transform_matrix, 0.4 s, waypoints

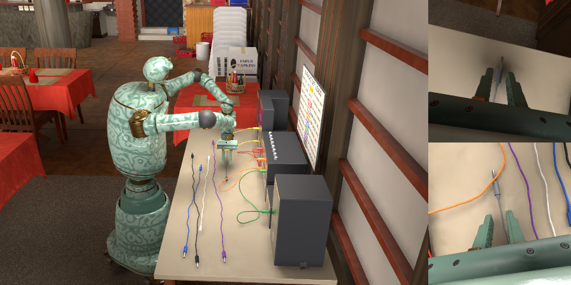R 502 -107 62, -1 -50 -86, -100 0 1, 24. L 499 413 61, 0 50 -87, 100 0 0, 24. Base. Camera 503 -1851 1013, -4 90 -43, 100 4 0
right matrix: 0.007 -1.000 -0.008 0.502 -0.864 -0.002 -0.504 -0.107 0.504 0.010 -0.863 0.062; gripper: 0.024
left matrix: 0.006 1.000 -0.002 0.499 0.868 -0.004 0.496 0.413 0.496 -0.004 -0.868 0.061; gripper: 0.024
base: 0.000 0.000 0.000

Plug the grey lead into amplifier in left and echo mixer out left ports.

right matrix: 0.007 -1.000 -0.007 0.502 -0.864 -0.002 -0.504 -0.107 0.504 0.010 -0.863 0.062
left matrix: 0.009 1.000 0.007 0.503 0.867 -0.011 0.499 0.413 0.499 0.001 -0.867 0.014
